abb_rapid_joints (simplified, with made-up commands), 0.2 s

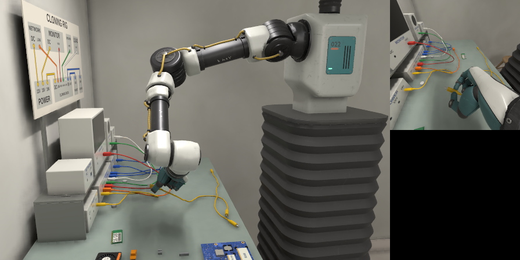R joints -40 77 88 -114 98 39, 53 -559 98, -26 -54 -80, -90 43 0, 0, tips 18 35 107, 19 55 108, 7 45 63, -10 43 56, -22 42 51. Torso joints 444. Base. Camera 942 -571 470, -97 14 -21, 15 99 0
MoveAbsJ [-40.0,76.7,87.8,-114.0,98.5,39.0], v10, fine, tool0;
g_MoveTo 0.1;
Set_thumb [18.1,34.8,106.6];
Set_index [18.6,55.1,108.1];
Set_middle [6.7,44.7,62.8];
Set_ring [-10.1,43.3,55.6];
Set_little [-22.0,42.1,50.6];
Set_torso [443.9];
Set_base [0.0,0.0,0.0];

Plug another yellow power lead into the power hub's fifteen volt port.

MoveAbsJ [-42.1,76.7,85.3,-118.0,94.2,30.6], v150, fine, tool0;
g_MoveTo 0.0;
Set_thumb [19.5,39.8,104.9];
Set_index [19.6,50.1,105.1];
Set_middle [6.7,44.5,63.5];
Set_ring [-10.2,43.0,55.6];
Set_little [-21.3,41.3,51.2];
Set_base [0.1,0.0,0.0];
